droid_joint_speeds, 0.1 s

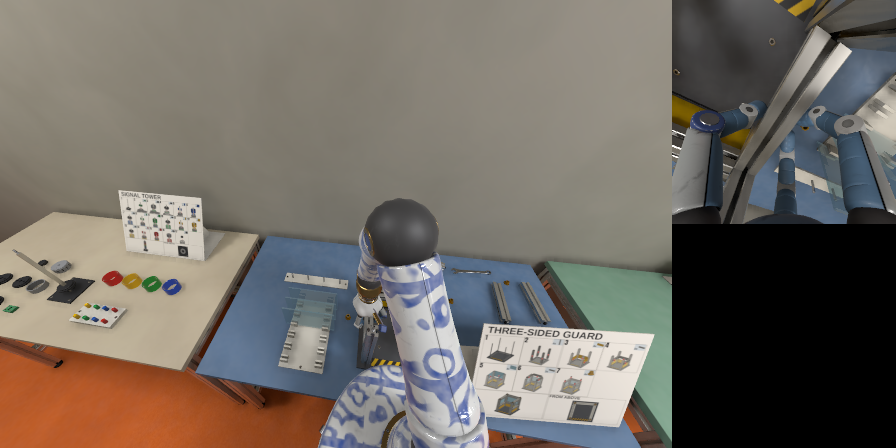R joints -33 35 -12 128 13 19 -81, 388 118 93, 0 -5 -100, -1 100 -5, 29, tips 0 -29 147, 14 13 144, -14 13 144. Torso joints 583. Base. Camera 22 164 854, 73 12 -67, 16 -99 0

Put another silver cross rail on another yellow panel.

[-0.01, -0.03, -0.01, 0.01, -0.01, 0.02, 0.01, 0.76, 0.000, 0.000, 0.000, 0.000, 0.000, 0.000, 0.000, 0.000, 0.000, 0.001, 0.000, 0.000, 0.00]
